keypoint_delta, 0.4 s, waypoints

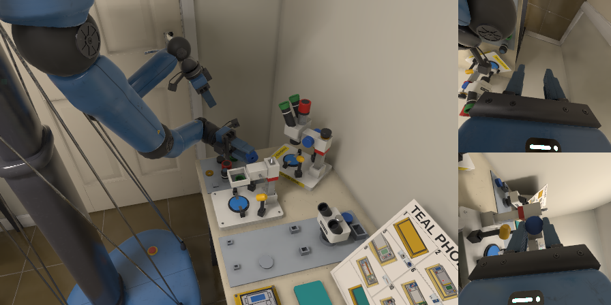R 55 636 732, 74 -2 -67, -4 -100 -2, 33. L -79 583 980, 38 92 14, -34 0 94, 40. Base. Camera 801, -1 65 76, 100 1 0

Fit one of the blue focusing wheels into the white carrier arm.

R501505490499469498502536499 L500500500 B499500500
